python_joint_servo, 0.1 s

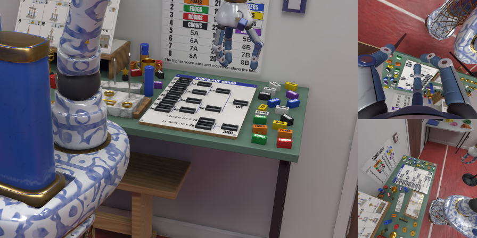R joints -44 -21 -87 99 -22 83 -131, 235 -332 338, 0 0 -100, 0 100 0, 45, tips 0 -60 147, 13 8 147, -13 8 147. Torso joints 582. Base. Camera -974 -706 764, 83 35 -43, 40 -91 4
arm.servo_j([-0.759, -0.373, -1.523, 1.726, -0.376, 1.442, -2.281])
arm.gripper.move(0.045)
arm.move_thumb(0.000, -0.060, 0.147)
arm.move_index(0.013, 0.008, 0.147)
arm.move_middle(-0.013, 0.008, 0.147)
torso.move(0.582)
base.move(0.000, 0.000, 0.000)

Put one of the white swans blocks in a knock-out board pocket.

arm.servo_j([-0.767, -0.373, -1.528, 1.724, -0.376, 1.443, -2.278])
base.move(0.002, 0.000, 0.001)
